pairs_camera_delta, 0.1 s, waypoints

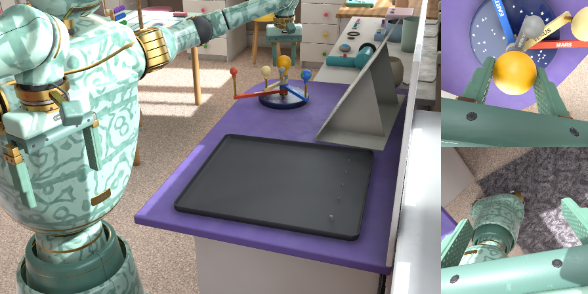R -231 47 741, 5 88 47, -60 40 -70, 110. L 208 -278 1654, 5 88 46, -99 0 11, 48. Base. Camera 671, -5 -88 -47

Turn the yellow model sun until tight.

R: position x=+0 y=+0 z=+0 rotation rx=+0.0 ry=+0.1 rz=+0.0 | L: position x=-1 y=+0 z=+0 rotation rx=+1.8 ry=+34.7 rz=+17.8 grip=-4 | base forward=+0 left=+0 turn_left=+0.0
